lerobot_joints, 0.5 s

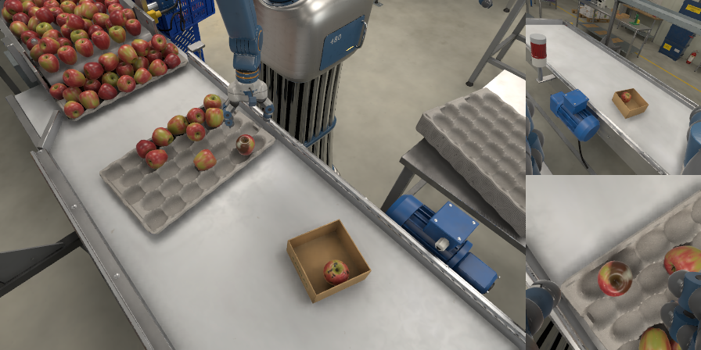R joints 48 43 -14 143 -4 -36 68, 191 -400 194, 18 -18 -97, -54 -84 6, 81, tips 0 -53 116, 15 51 117, -15 51 118. L joints 10 22 -7 140 -76 -55 118, 430 86 491, 57 -78 -26, -71 -63 33, 115, tips 0 72 116, 15 -71 117, -15 -71 117. Torso joints 468. Camera 742 -805 903, -43 36 -83, 65 76 -1
{"right_j1.pos": 47.9, "right_j2.pos": 42.6, "right_j3.pos": -14.5, "right_j4.pos": 143.0, "right_j5.pos": -3.8, "right_j6.pos": -36.1, "right_j7.pos": 68.1, "right_grip.pos": 71, "right_thumb_x.pos": 0.0, "right_thumb_y.pos": -53.0, "right_thumb_z.pos": 116.0, "right_index_x.pos": 15.3, "right_index_y.pos": 50.9, "right_index_z.pos": 117.1, "right_middle_x.pos": -14.8, "right_middle_y.pos": 51.0, "right_middle_z.pos": 117.7, "left_j1.pos": 9.9, "left_j2.pos": 22.0, "left_j3.pos": -6.9, "left_j4.pos": 140.0, "left_j5.pos": -75.8, "left_j6.pos": -55.3, "left_j7.pos": 117.6, "left_grip.pos": 100, "left_thumb_x.pos": 0.0, "left_thumb_y.pos": 72.0, "left_thumb_z.pos": 115.6, "left_index_x.pos": 15.2, "left_index_y.pos": -70.7, "left_index_z.pos": 117.3, "left_middle_x.pos": -15.2, "left_middle_y.pos": -70.7, "left_middle_z.pos": 117.3, "t1.pos": 468.1}

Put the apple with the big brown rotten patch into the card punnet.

{"right_j1.pos": 53.2, "right_j2.pos": 53.1, "right_j3.pos": -14.1, "right_j4.pos": 140.1, "right_j5.pos": -5.7, "right_j6.pos": -43.9, "right_j7.pos": 68.6, "right_grip.pos": 71, "right_thumb_x.pos": 0.0, "right_thumb_y.pos": -53.3, "right_thumb_z.pos": 116.0, "right_index_x.pos": 15.4, "right_index_y.pos": 51.2, "right_index_z.pos": 117.1, "right_middle_x.pos": -14.7, "right_middle_y.pos": 51.3, "right_middle_z.pos": 117.7, "left_j1.pos": 9.9, "left_j2.pos": 21.9, "left_j3.pos": -6.9, "left_j4.pos": 140.0, "left_j5.pos": -75.8, "left_j6.pos": -55.4, "left_j7.pos": 117.6, "left_grip.pos": 100, "left_thumb_x.pos": 0.0, "left_thumb_y.pos": 72.0, "left_thumb_z.pos": 115.6, "left_index_x.pos": 15.2, "left_index_y.pos": -70.7, "left_index_z.pos": 117.3, "left_middle_x.pos": -15.2, "left_middle_y.pos": -70.7, "left_middle_z.pos": 117.3, "t1.pos": 468.1}
